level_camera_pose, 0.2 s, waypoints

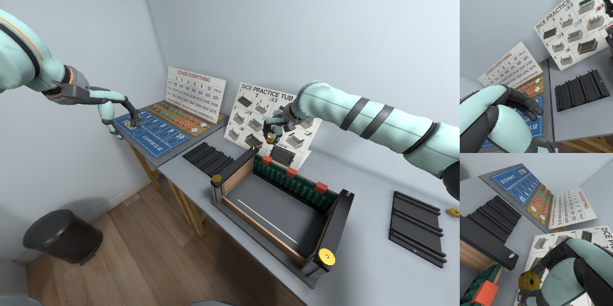R 133 333 435, -1 100 0, -58 0 81, 14, tips 12 21 104, 12 57 105, 5 38 53. L -256 197 318, 0 100 0, -20 0 -98, 40, tips 13 -13 105, 20 -65 106, 6 -66 106. Base. Camera 519, -2 67 74, 100 3 0
R533583359499600500442500581014t500500500i500500500m500500500 L436549329500600500480500402040t500500500i500500500m500500500 B500500500

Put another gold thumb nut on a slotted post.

R530581360499600501430499571000t502513496i502487496
